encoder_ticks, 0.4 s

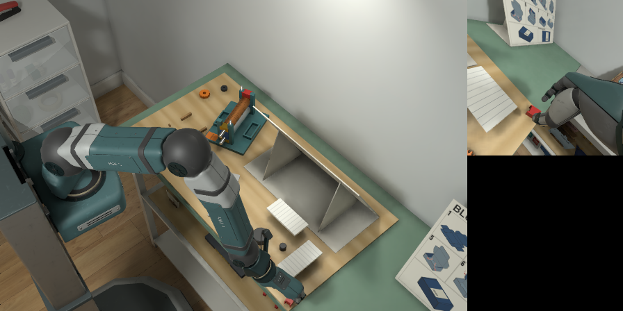R joints 54 62 105 -25 19, 405 -438 68, 18 8 -98, 35 -94 -1, 19, tips 15 23 125, 15 70 126, 6 43 74. Torso joints 855. Base. Camera -47 -895 1467, 33 52 -78, 83 -56 -2
2667,2750,3243,1766,2264,19,15,23,125,15,70,126,6,43,74,855,0,0,2048

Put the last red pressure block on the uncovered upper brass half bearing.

2670,2754,3241,1757,2263,18,15,23,125,15,70,126,6,43,74,855,0,0,2048
